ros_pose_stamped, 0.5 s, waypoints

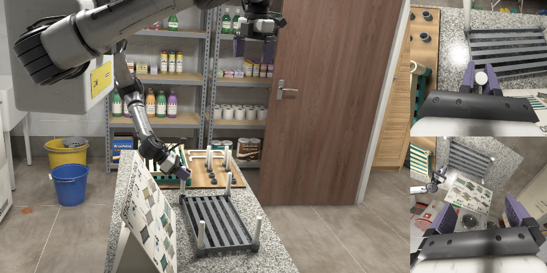R 511 76 1436, 1 2 -100, 69 -72 -1, 94. L 329 287 933, 80 -2 -60, -3 -100 0, 18. Base. Camera 364 -1010 1567, 2 94 -34, 100 0 7
right_pose: {position: {x: 0.5109, y: 0.0758, z: 1.4358}, orientation: {x: -0.927, y: -0.374, z: -0.007, w: 0.009}}
right_gripper: {position: 0.0940}
left_pose: {position: {x: 0.3286, y: 0.2870, z: 0.9325}, orientation: {x: 0.894, y: -0.013, z: 0.449, w: 0.004}}
left_gripper: {position: 0.0181}
base: {forward: 0.0000, left: 0.0000, turn_left: 0.000}

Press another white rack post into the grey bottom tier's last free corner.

right_pose: {position: {x: 0.5107, y: 0.0760, z: 1.4357}, orientation: {x: -0.927, y: -0.374, z: -0.008, w: 0.009}}
left_pose: {position: {x: 0.3305, y: 0.2845, z: 0.9017}, orientation: {x: 0.893, y: -0.017, z: 0.449, w: 0.006}}
left_gripper: {position: 0.0000}
base: {forward: -0.0001, left: 0.0002, turn_left: 0.000}
